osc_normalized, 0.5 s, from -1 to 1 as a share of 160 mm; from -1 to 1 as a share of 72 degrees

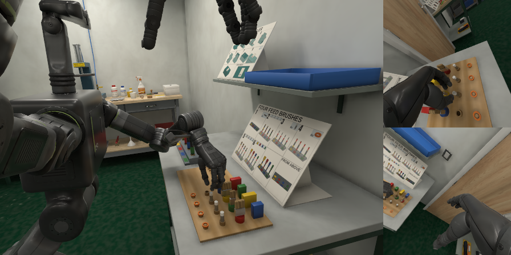R 325 -423 497, 1 0 -100, 100 -1 1, 96, tips 15 -12 123, 21 106 124, 4 106 125, -13 107 122, -28 104 102. L 426 -103 82, 0 0 -100, -43 90 0, 19, tips 15 -30 124, 24 -64 125, 6 -64 126, -9 -40 66, -22 -39 59. Base. Camera 255 -701 462, 19 94 -28, 97 -22 -7

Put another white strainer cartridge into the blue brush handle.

[0.000, 0.000, 0.000, 0.000, 0.000, 0.000, -1.00, 0.000, 0.000, 0.000, 0.000, 0.000, 0.000, 0.000, 0.000, 0.000, 0.000, 0.000, 0.000, 0.000, 0.000, 0.000, 0.002, 0.011, -0.165, -0.001, 0.001, -0.005, 0.80, -0.001, -0.026, 0.000, 0.000, 0.033, 0.000, 0.000, 0.038, 0.000, 0.000, 0.000, 0.000, 0.000, 0.000, 0.000, 0.000, 0.000, 0.000]
